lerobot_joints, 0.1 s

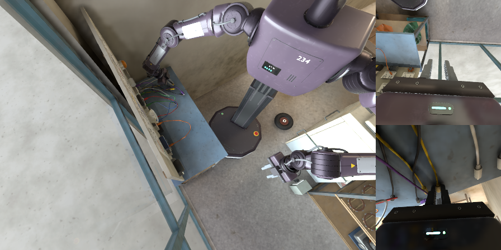R joints 31 62 -107 39 -39 50 -43, 157 -561 15, -24 42 -87, -87 -50 0, 11. L joints 62 66 -76 127 -71 -24 115, 406 196 284, 26 -14 -96, 48 88 0, 30. Torso joints 934. Base. Camera 632 -44 1125, -24 -21 -95, -56 83 -4
{"right_j1.pos": 31.1, "right_j2.pos": 62.2, "right_j3.pos": -107.2, "right_j4.pos": 38.6, "right_j5.pos": -38.8, "right_j6.pos": 49.7, "right_j7.pos": -42.9, "right_grip.pos": 10, "left_j1.pos": 62.1, "left_j2.pos": 65.9, "left_j3.pos": -76.3, "left_j4.pos": 126.6, "left_j5.pos": -70.8, "left_j6.pos": -24.0, "left_j7.pos": 114.7, "left_grip.pos": 27, "t1.pos": 934.5, "forward.pos": 0.0, "left.pos": 0.0, "turn_left.pos": 0.0}

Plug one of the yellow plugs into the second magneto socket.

{"right_j1.pos": 31.1, "right_j2.pos": 62.2, "right_j3.pos": -107.2, "right_j4.pos": 38.6, "right_j5.pos": -38.8, "right_j6.pos": 49.7, "right_j7.pos": -42.9, "right_grip.pos": 0, "left_j1.pos": 62.1, "left_j2.pos": 65.9, "left_j3.pos": -76.3, "left_j4.pos": 126.5, "left_j5.pos": -70.8, "left_j6.pos": -24.0, "left_j7.pos": 114.7, "left_grip.pos": 27, "t1.pos": 934.5, "forward.pos": 0.0, "left.pos": 0.0, "turn_left.pos": 0.0}
